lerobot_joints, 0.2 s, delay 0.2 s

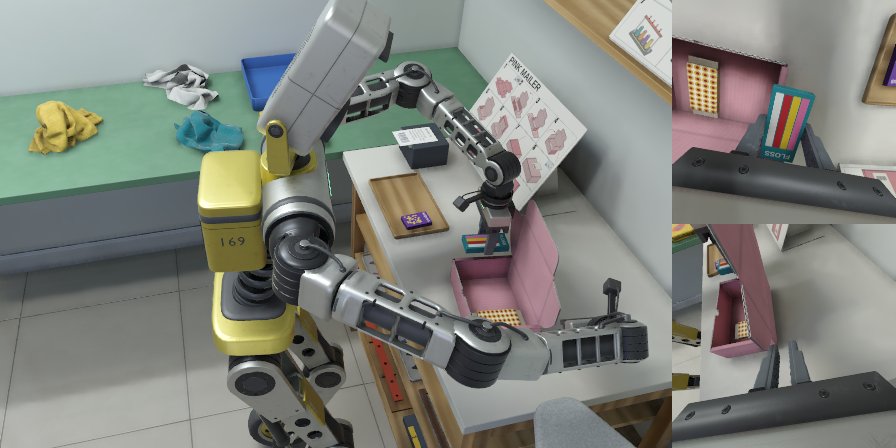R joints 84 37 -100 52 -36 69 -91, 576 -181 140, 1 74 -68, 100 0 1, 14. L joints 94 25 -108 86 95 -74 58, 485 107 106, -1 0 -100, 2 100 0, 47. Torso joints 427. Base. Camera 33 -965 1121, 7 75 -66, 100 -9 0
{"right_j1.pos": 83.8, "right_j2.pos": 36.9, "right_j3.pos": -100.4, "right_j4.pos": 51.6, "right_j5.pos": -35.6, "right_j6.pos": 69.3, "right_j7.pos": -91.1, "right_grip.pos": 13, "left_j1.pos": 94.0, "left_j2.pos": 25.5, "left_j3.pos": -108.3, "left_j4.pos": 85.8, "left_j5.pos": 95.1, "left_j6.pos": -74.1, "left_j7.pos": 58.1, "left_grip.pos": 43, "t1.pos": 426.6, "forward.pos": 0.0, "left.pos": 0.0, "turn_left.pos": 0.0}

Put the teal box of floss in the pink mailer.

{"right_j1.pos": 83.9, "right_j2.pos": 36.9, "right_j3.pos": -100.4, "right_j4.pos": 51.7, "right_j5.pos": -35.6, "right_j6.pos": 69.2, "right_j7.pos": -91.1, "right_grip.pos": 13, "left_j1.pos": 90.6, "left_j2.pos": 11.9, "left_j3.pos": -107.2, "left_j4.pos": 76.7, "left_j5.pos": 94.7, "left_j6.pos": -73.7, "left_j7.pos": 63.0, "left_grip.pos": 41, "t1.pos": 425.4, "forward.pos": 0.0, "left.pos": -0.1, "turn_left.pos": 0.0}
